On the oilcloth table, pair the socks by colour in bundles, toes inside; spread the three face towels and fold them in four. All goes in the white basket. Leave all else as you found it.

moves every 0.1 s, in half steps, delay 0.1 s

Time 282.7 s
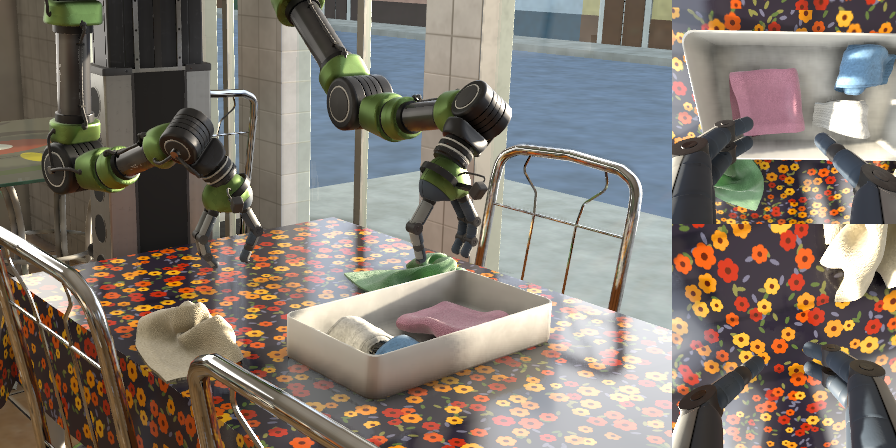C515 R455626675500600500409500458042t500470645i512529647m488529646e376596721 L547610635500600500417500444066t500542645i512459647m488459647e514562717

L498496502
Re502492498 L498492502e500488498
R500500500 L498486502e500482498
Re498480502 L500480502e502476498
Re498476502 L500476502e502472498
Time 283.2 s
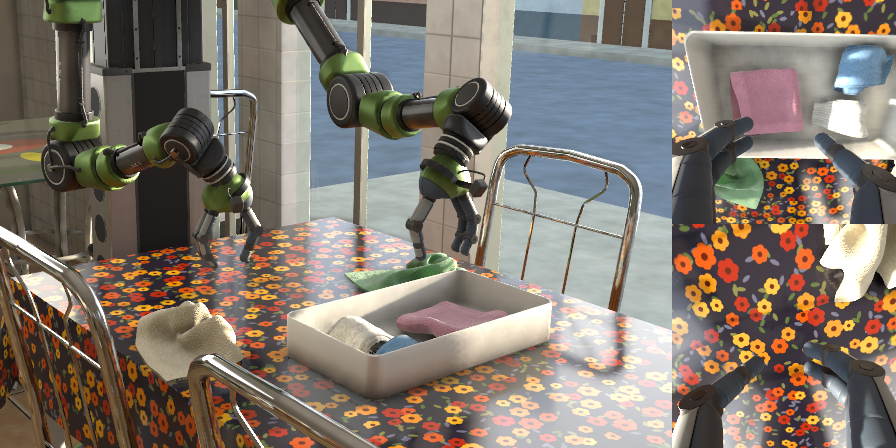C515 R456626675500600500409500458042t500470645i512529647m488529646e376594721 L547608635500600500417500444066t500542645i512459647m488459647e514561717

Re495472503 L500470502e502468498
Re495466503 L498464502e500462498
Re495460505 L498460502e500458498
Re495456505 L498456502e500454498
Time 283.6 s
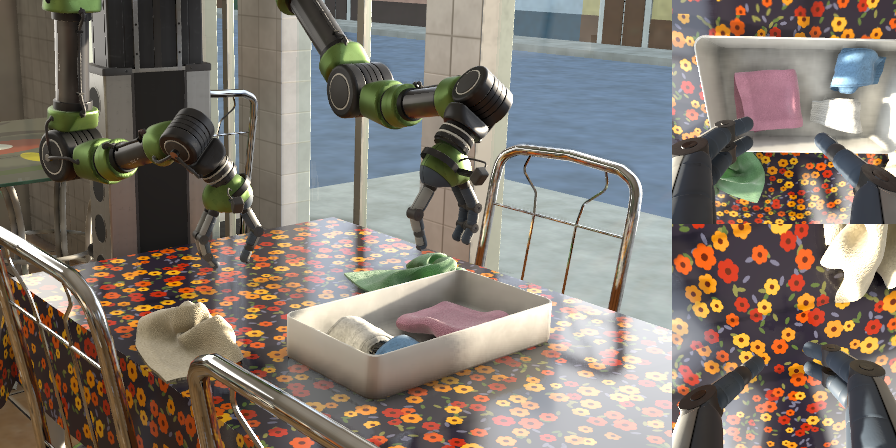C515 R456626674500600500409500458042t500470645i512529647m488529646e375588722 L547602635500600500417500444066t500542645i512459647m488459647e514554717

Re495452505 L498454502e502450498
Re495450503 L500450502e502448498
Re497450504 L500448502e502446498
Re498450502 L500444502e502446498
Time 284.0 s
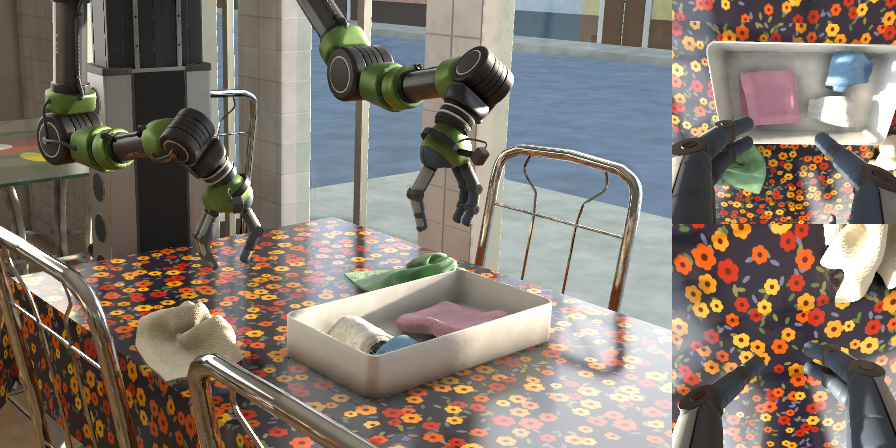C515 R456626675500600500409500458042t500470645i512529647m488529646e374582723 L547595635500600500417500444066t500542645i512459647m488459647e514548717

Re498450502 L497444504e502446498
Re500448500 L497442504e500446498
Re500448498 L497444504e500444498
Re502448498 L498444502e503442496
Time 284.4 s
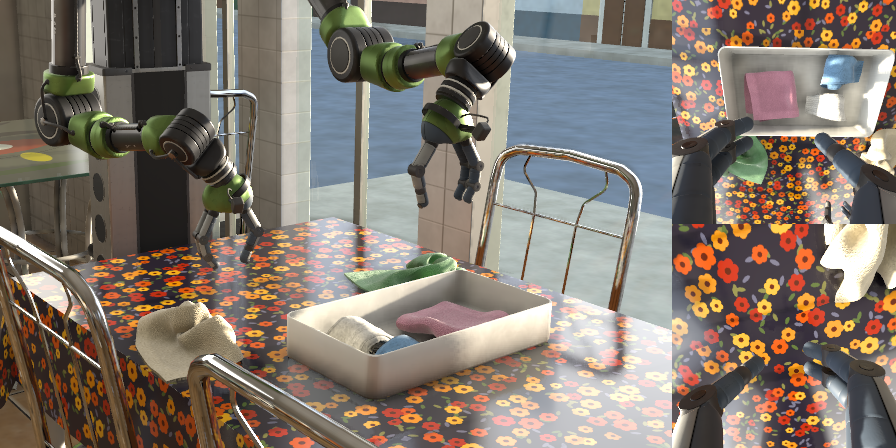C515 R456626675500600500409500458042t500470645i512529647m488529646e374573724 L547585635500600500417500444066t500542645i512459647m488459647e514539717

Re503448496 L500446502e503442496
Re505448497 L500448502e503444496
Re505450495 L500450502e502444498
Re505450495 L498452502e500446498
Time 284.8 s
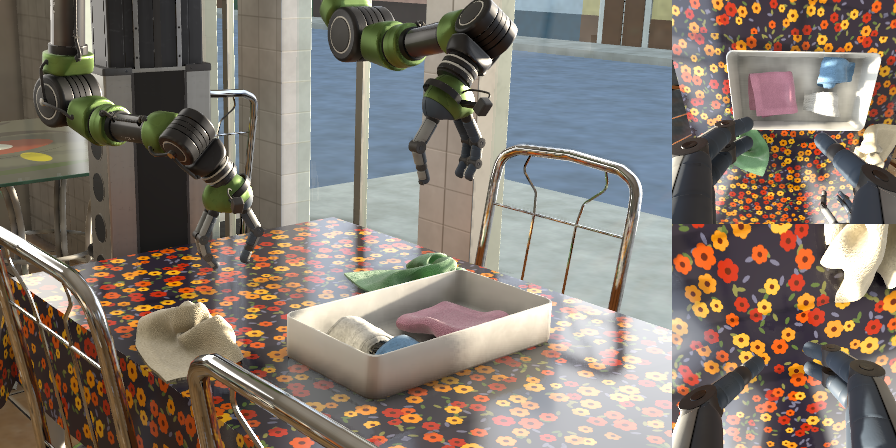C515 R456626675500600500409500458042t500470645i512529647m488529646e374563723 L547576635500600500417500444066t500542645i512459647m488459647e514530717

Re507454495 L498456502e500450498
Re507460495 L498460502e500454498
Re505466495 L497466504e502462498
Re505472495 L500470502e502468498
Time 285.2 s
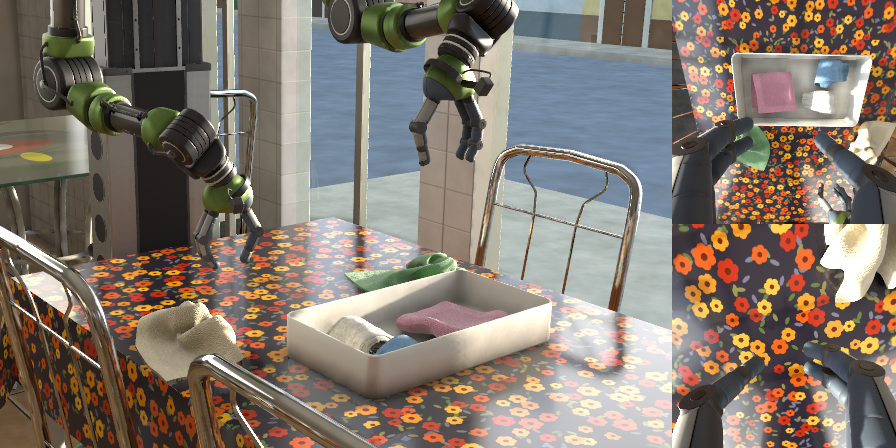C515 R456627675500600500409500458042t500470645i512529647m488529646e375555723 L547569635500600500417500444066t500542645i512459647m488459647e514521717

Re505478495 L500476502e502474498
L500480502e503478496
R500496502 L498486502
hold
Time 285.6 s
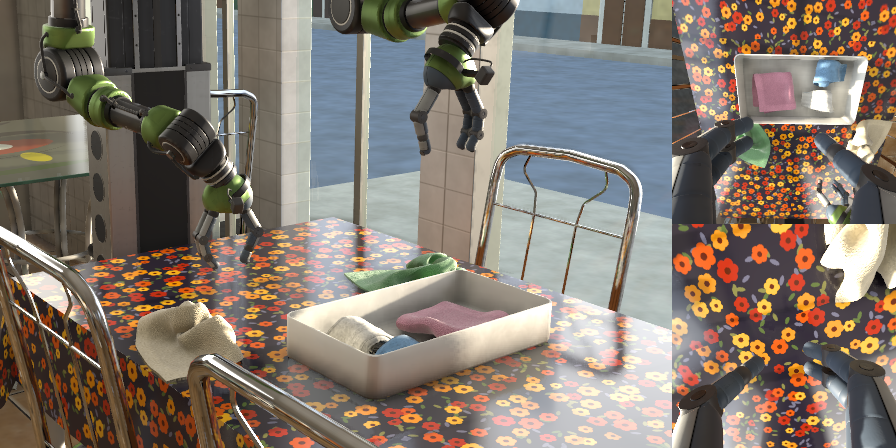C515 R456627675500600500409500458042t500470645i512529647m488529646e375551722 L547565635500600500417500444066t500542645i512459647m488459647e514517717

hold
R498498502
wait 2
L497498505t500499500i500501500m500501500
L492508519500496500500t500491500i500509500m500509500
L486518538500490500500t500496500i500503500m500503500
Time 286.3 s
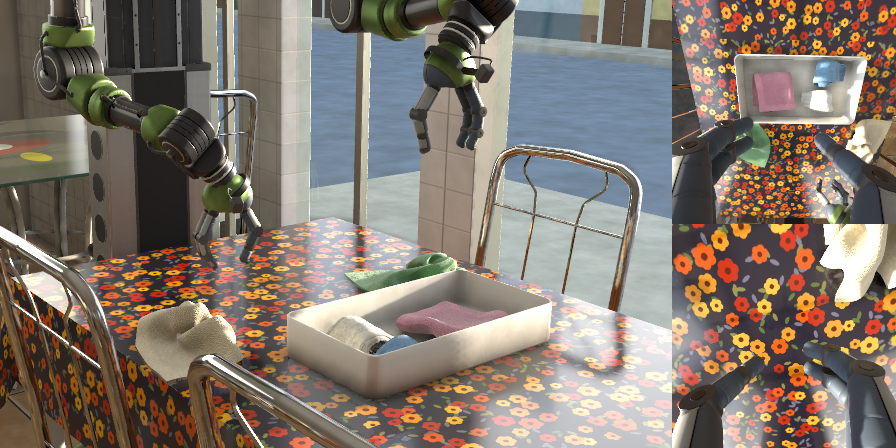C515 R456626675500600500409500458042t500470645i512529647m488529646e375550722 L547565635500600500417500444066t500542645i512459647m488459647e514517717

L479534561500480500500t500487499i500510499m500510499
L471546580500474500500t500495500i500505500m500505500
L467556591500470500500t500499500i500501500m500501500
L464560595500468500500t500490498i500509499m500508499
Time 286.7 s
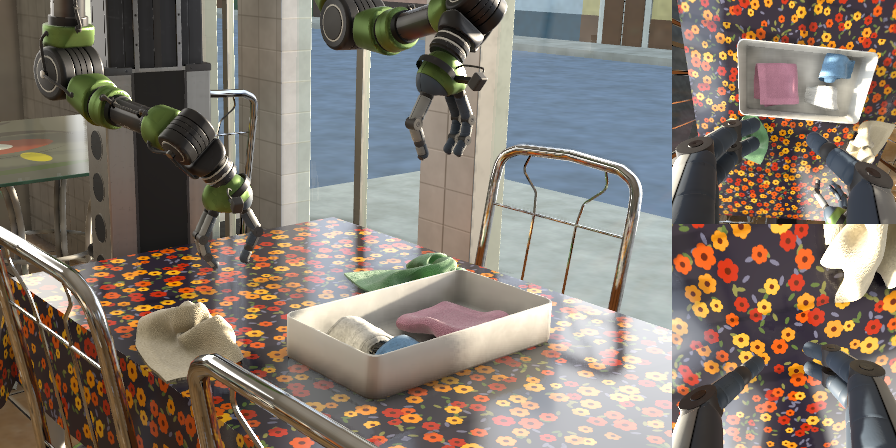C515 R456626675500600500409500458042t500470645i512529647m488529646e375550722 L544570643500600500423500436047t500532645i512467646m488467646e509527726

L464560593500466500500t500500501i500501500m500501500
L465562591500466500500t500501501m500501500
L465564591500464500500
L465566589500464500500t500502500
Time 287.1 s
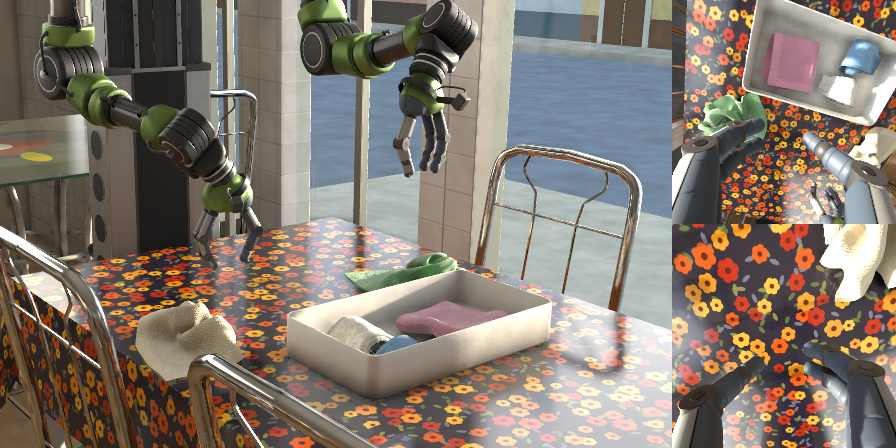C515 R455626675500600500409500458042t500470645i512529647m488529646e375550722 L538581659500600500438500422043t500530645i512470646m488470646e499540743

L465566587500462500500
L466564585500462500500
L467562581500462500500
L468562575502462500500
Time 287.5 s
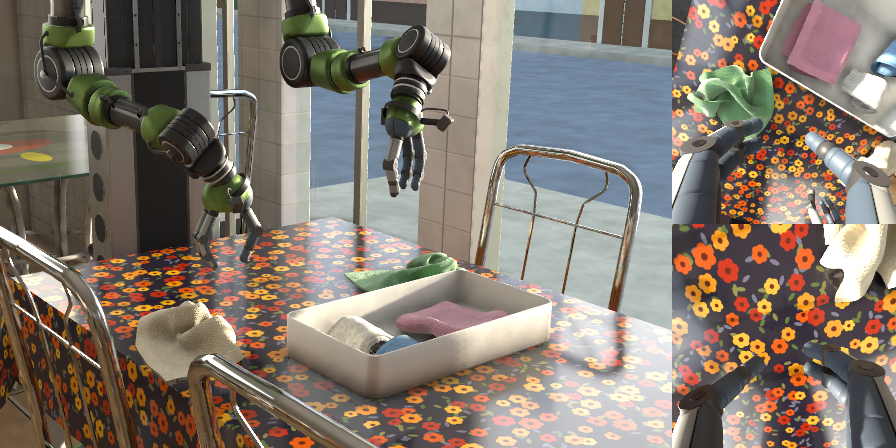C515 R455626675500600500409500458042t500470645i512529647m488529646e375550722 L532593674500600499457499410045t500532646i512469647m488469646e488548759

L469560571502462500500
L470558567500462500500
L472558566500462498500
L472560566500462498500
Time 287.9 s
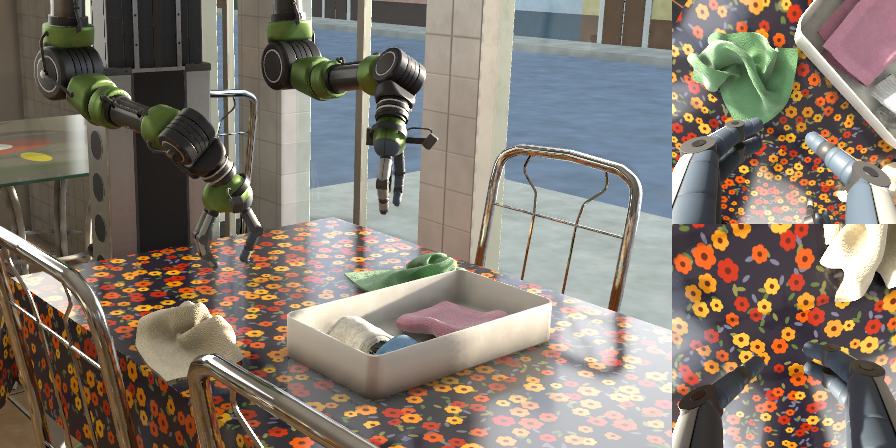C515 R456626675500600500409500458042t500470645i512529647m488529646e375550722 L526603687500600500479500402046t500532645i512469647m488469646e478551773

L472562564500462498500
L470566563500462500500
L470572565500462500500
L470580565500462500500
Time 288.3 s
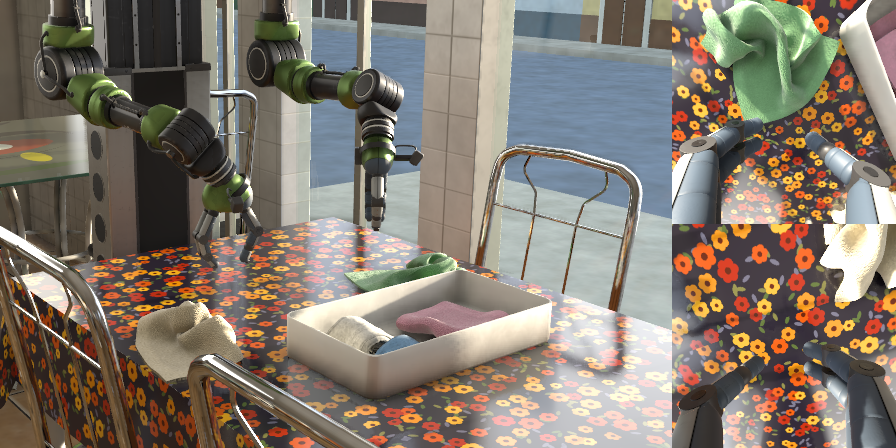C515 R455626675500600500409500458042t500470645i512529647m488529646e375550722 L522614698500600500502500400046t500532645i512469647m488469646e469551784

L471580559500466500500
L475578552500472500500
L480564539498480498500
L486548530500486498500
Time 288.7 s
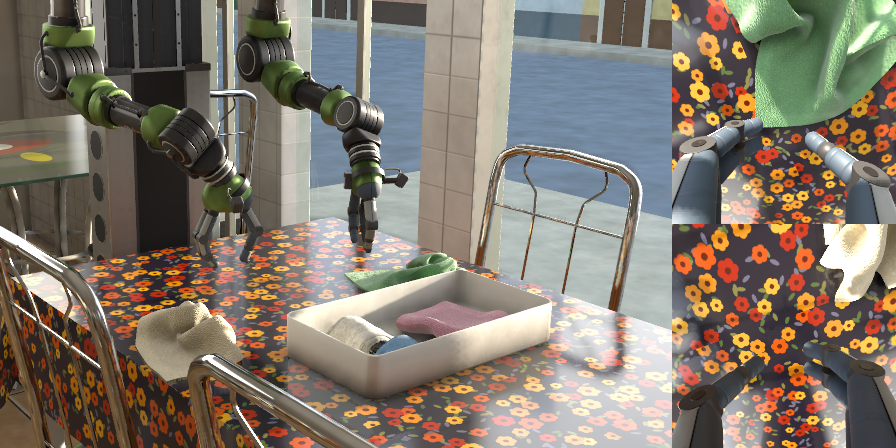C515 R455626675500600500409500458042t500470645i512529647m488529646e376550722 L517628708499600500523500403046t500532645i512469647m488469646e464549792

L492528517
L496512509500496500500
hold
hold
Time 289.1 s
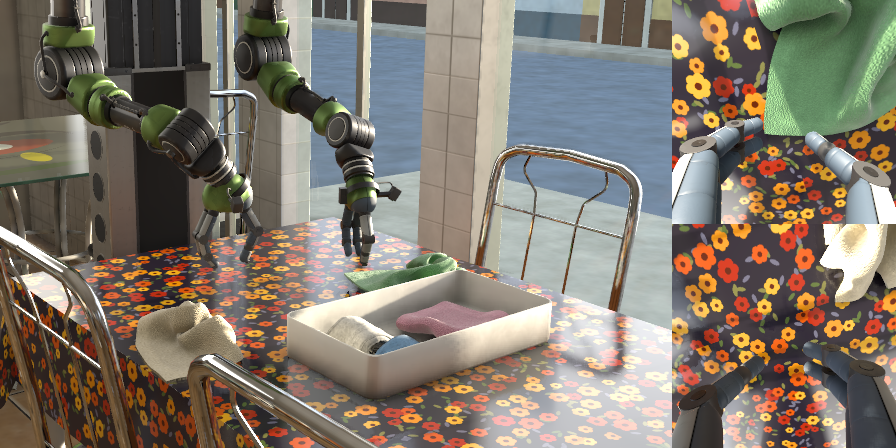C515 R456626675500600500409500458042t500470645i512529647m488529646e376550722 L515635712500600500529500404046t500532645i512469647m488469646e462549794

hold
L498504500
L500510500
L500518500
L502524500
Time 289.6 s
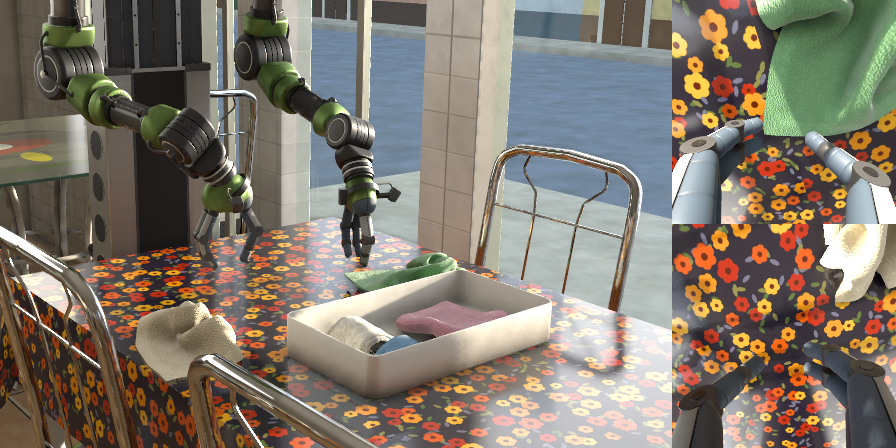C515 R455626675500600500409500458042t500470645i512529647m488529646e376550722 L515636712500600500530500404046t500532645i512469647m488469646e462549794

L502528500
L502528500
L500522500
L500516500
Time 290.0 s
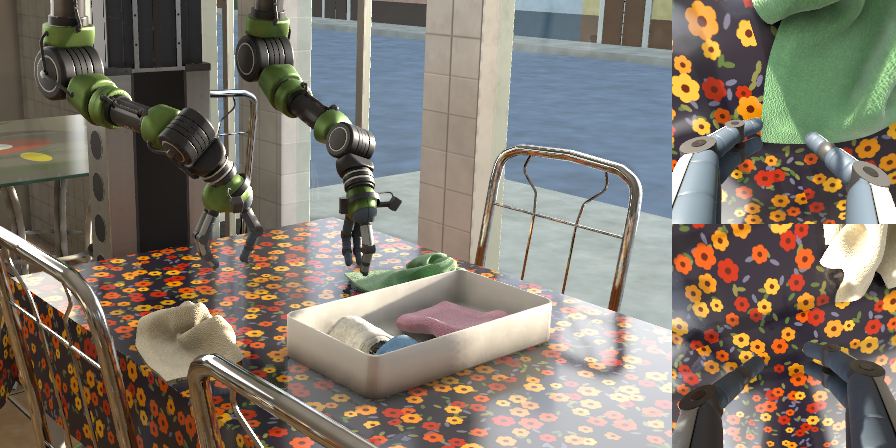C515 R456626675500600500409500458042t500470645i512529647m488529646e376550722 L516641712500600500530500404046t500532645i512469647m488469646e464549792

hold
hold
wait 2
L498502502
hold
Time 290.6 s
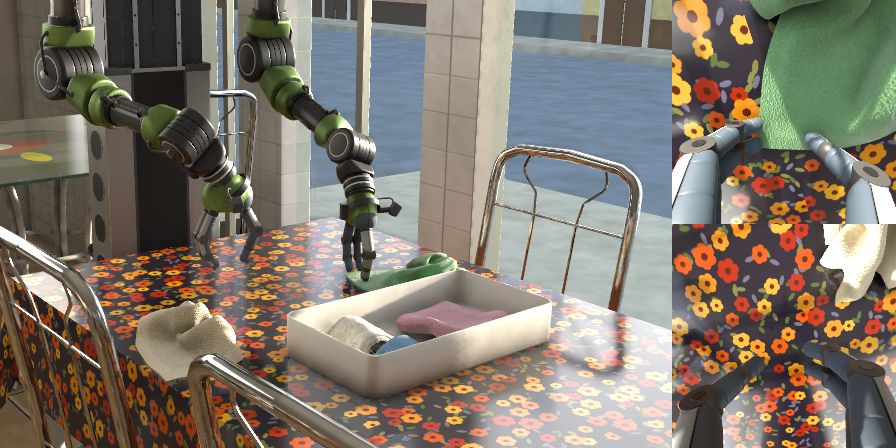C515 R456626675500600500409500458042t500470645i512529647m488529646e376550722 L516643712500600500530500404046t500532645i512469647m488469646e464549791

L500504502
L500504502
L500506502
L498506502
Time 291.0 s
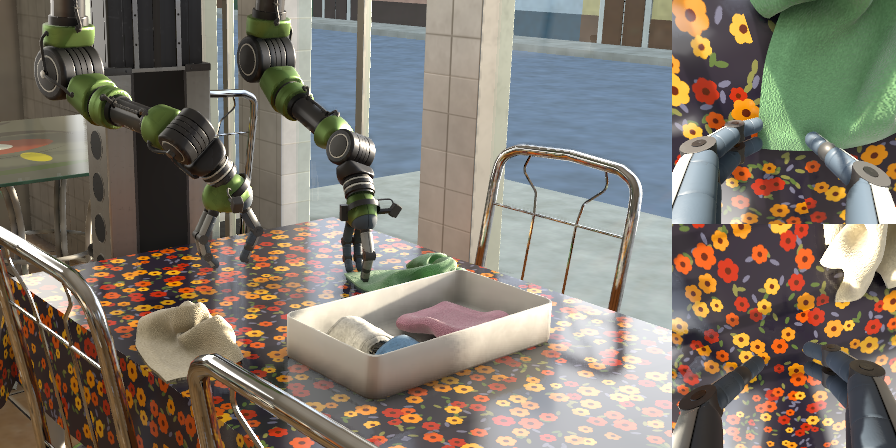C515 R456626675500600500409500458042t500470645i512529647m488529646e376550722 L516643712500600500530500404045t500532645i512469647m488469646e464549791

hold
hold
Lt500496500i500504500m500504500
L500504498t500495500i500505500m500505500
L501504496
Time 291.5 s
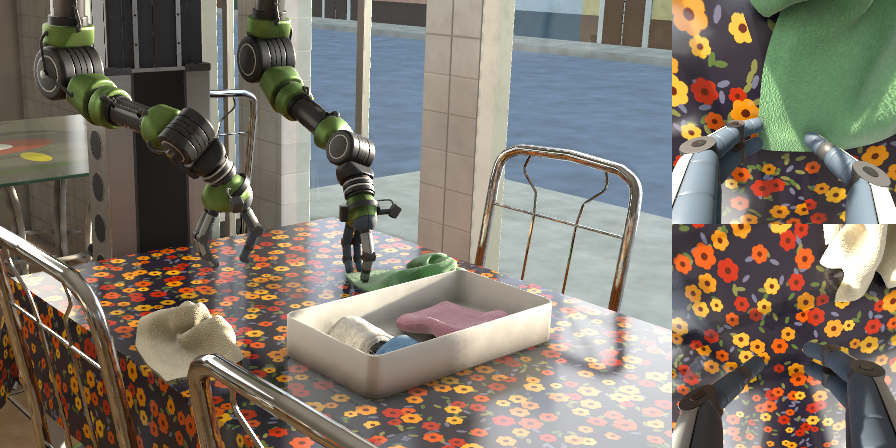C515 R455626675500600500409500458042t500470645i512529647m488529646e376550722 L516644712500600500530500404043t500531645i512470646m488471646e465549791

L501504494t500495500i500505500m500505500
L501502494t500495500i500505500m500504500
L501502494t500495500m500504500
L501504494t500495500i500505500m500504500
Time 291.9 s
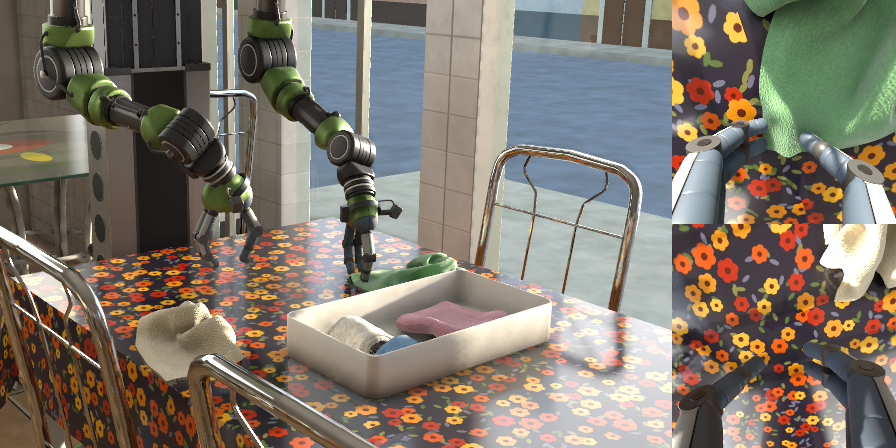C515 R455626675500600500409500458042t500470645i512529647m488529646e376550722 L516644711500600500530500404033t500525645i512475646m488476646e465550790

L501504494t500495500i500504500m500504500
L501502494t500496500i500504500m500504500
L501502494t500496500i500504500m500504500
L501504494t500496500i500504500m500504500
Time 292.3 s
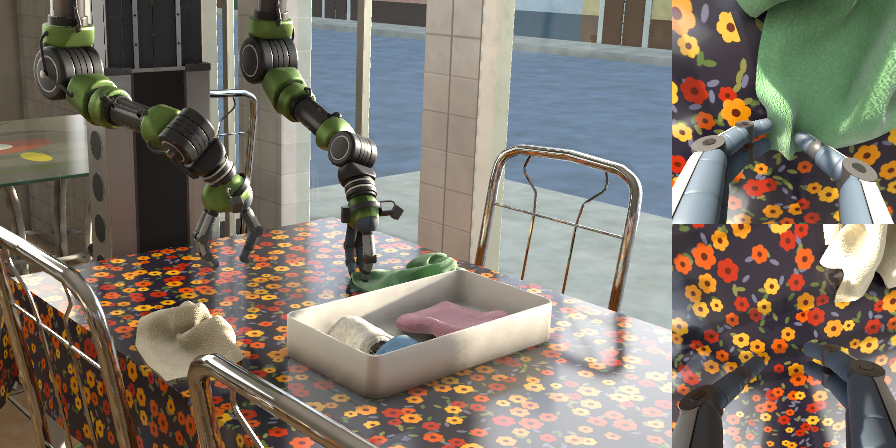C515 R455626675500600500409500458042t500470645i512529647m488529646e376550722 L517644709500600500529500404023t500520645i512479646m488480646e466550789

Lt500496500i500504500m500504500
L501504496t500496500i500504500m500504500
Lt500496501i500504501m500504501
Li500504501m500504501
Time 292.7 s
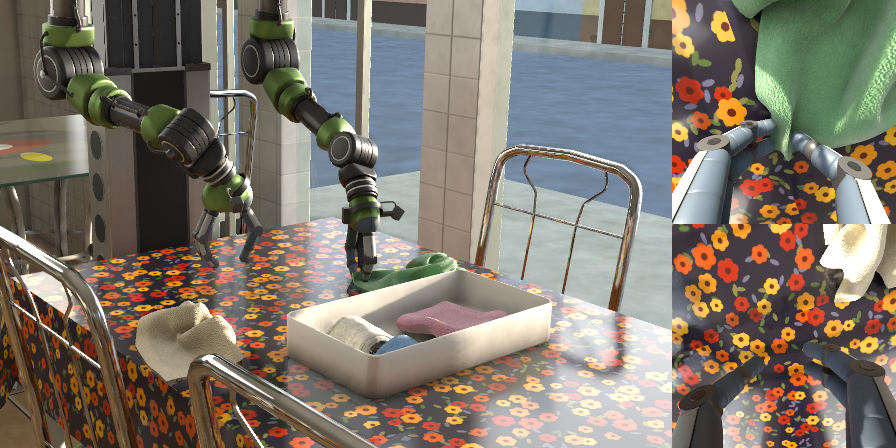C515 R455626675500600500409500458042t500470645i512529647m488529646e376550722 L517644708500600500530500404014t500515645i512484646m488484646e467550788

Lt500496500i500504500m500504500
Lt500495500i500506500m500506500
L498504502t500494500i500506500m500506500
Lt500499500i500506500m500506500
L497504504i500507499m500508499
